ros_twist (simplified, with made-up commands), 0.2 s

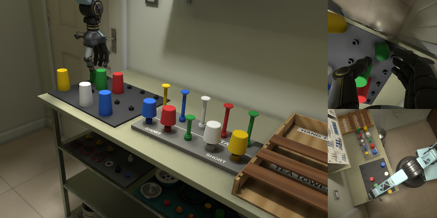R 735 243 102, 4 2 -100, 89 45 5, 58, tips 0 -41 176, 30 39 178, 0 40 178, -30 39 178. Camera -3 -940 540, 65 61 -44, 70 -71 6

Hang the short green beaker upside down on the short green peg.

twist: {linear: {x: 0.004, y: 0.003, z: -0.002}, angular: {x: 0.00, y: 0.00, z: 0.00}}
gripper: {position: 0.058}
thumb: {thumb_x: 0.000, thumb_y: 0.000, thumb_z: 0.000}
index: {index_x: 0.000, index_y: 0.000, index_z: 0.000}
middle: {middle_x: 0.000, middle_y: 0.000, middle_z: 0.000}
ring: {ring_x: 0.000, ring_y: 0.000, ring_z: 0.000}
